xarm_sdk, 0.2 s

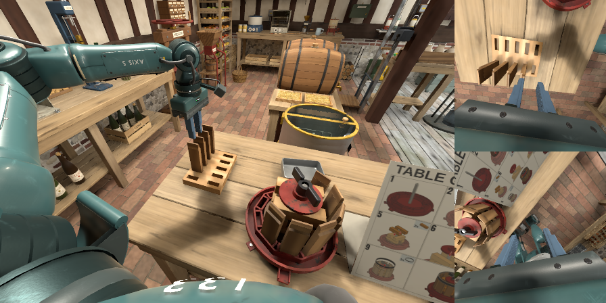R 297 -249 369, -1 -1 -100, -46 -89 1, 52. L 455 342 229, 0 -1 -100, -100 -6 0, 26. Base. Head 29 40. Camera 104 41 531, 67 37 -64, 48 -88 0
right.set_servo_cartesian([296.8, -249.2, 368.7, 179.3, 0.2, -27.4])
right.set_gripper_position(401)
left.set_servo_cartesian([454.9, 342.4, 229.0, -180.0, -0.8, -86.3])
left.set_gripper_position(199)
base.move(0.0, 0.0, 0.0)
head.move(28.5, 40.1)

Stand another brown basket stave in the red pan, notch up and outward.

right.set_servo_cartesian([297.0, -249.3, 368.9, 179.3, 0.1, -27.4])
left.set_servo_cartesian([465.1, 369.6, 207.0, -180.0, -0.8, -82.3])
